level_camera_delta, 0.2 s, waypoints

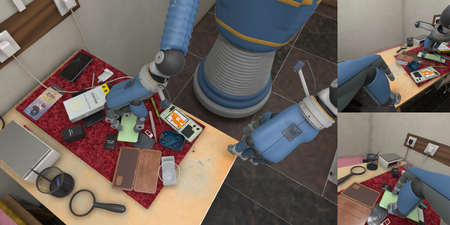R -160 747 349, -5 97 -25, -99 -2 11, 21, tips 27 42 198, 28 108 200, 11 70 107, -18 66 95. L 226 698 277, -27 93 26, 68 0 73, 33, tips 27 -34 198, 27 -116 200, 10 -70 120, -19 -65 107. Camera 1561, -1 88 48, 100 1 0

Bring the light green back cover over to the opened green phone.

R499482499500500500484t501505499i500495499m500501497r500502497 L500500500t500500500i500500500m500500500r500500500
